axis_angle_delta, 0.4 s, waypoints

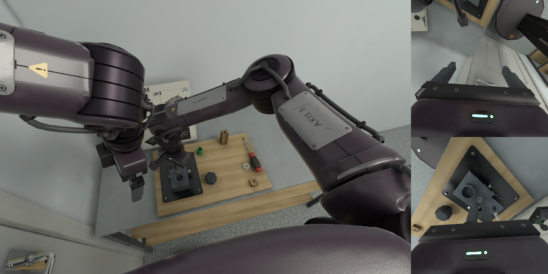R 486 -10 109, 0 0 -100, 72 69 0, 9. L 354 102 373, -2 28 -96, -95 -30 -6, 110. Base. Head -17 52. Camera 128 -21 753, 58 -18 -79, -29 -96 0

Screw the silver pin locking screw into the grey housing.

right position: 0.1 0.0 -1.2; gripper: 0.0
left position: 0.0 -0.1 0.0; rotation: -0.85 0.53 0.07 0.3
base: 0.0 -0.1 0.0
head: 0.4 -0.1
